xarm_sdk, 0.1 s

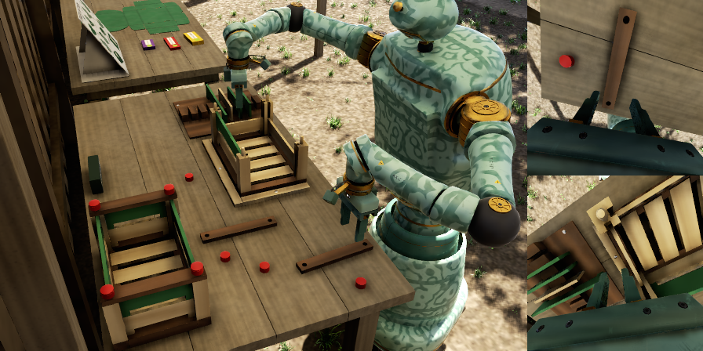R 511 -356 128, 1 0 -100, 27 96 0, 24. L 417 239 66, 0 0 -100, 6 -100 0, 54. Base. Camera 918 1012 869, -27 -76 -59, -94 34 0
right.set_servo_cartesian([511.4, -356.2, 127.5, 179.8, 0.4, 164.4])
right.set_gripper_position(184)
left.set_servo_cartesian([417.4, 239.3, 66.1, 179.9, -0.1, 3.6])
left.set_gripper_position(420)
base.move(0.0, 0.0, 0.0)

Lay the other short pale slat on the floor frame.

right.set_servo_cartesian([510.5, -378.0, 134.0, 179.8, 0.4, 154.9])
left.set_servo_cartesian([417.5, 239.4, 66.1, 179.9, -0.1, 3.6])
base.move(0.1, 0.1, 0.0)
